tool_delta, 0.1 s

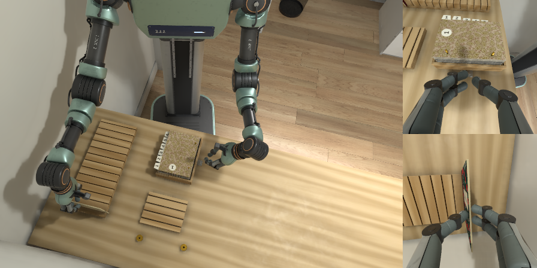R -385 1103 244, -2 99 -11, -23 -11 -97, 5, tips 0 -12 145, 12 11 146, -12 10 146. L 93 1156 439, -59 79 15, 24 0 97, 6, tips 0 12 145, 12 -11 147, -12 -11 146. Base. Camera 1245, 4 90 42, 100 -5 0

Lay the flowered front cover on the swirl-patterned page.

R500497508500500500495t500504500i500496500m500496500 L500500500t500500500i500500500m500500500 B500500500
